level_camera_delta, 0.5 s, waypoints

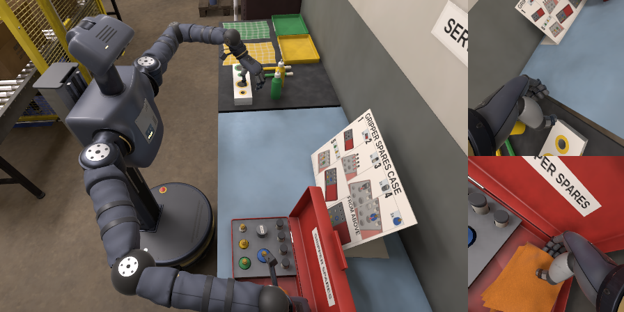R 111 846 117, -24 97 -1, 97 24 3, 37, tips 15 19 125, 21 74 126, 4 69 125, -13 75 122, -29 73 109. L 53 738 1004, 1 100 0, -85 1 53, 48, tips 15 -15 124, 21 -78 125, 4 -78 125, -13 -79 122, -28 -81 109. Base. Camera 880, -3 78 63, 100 4 0

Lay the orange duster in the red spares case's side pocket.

R502441502500500500506t500500500i500501500m500509500r500501500l501504500 L501501500500500500500t500500500i499500500m500500500r500500500l500500500 B500500501
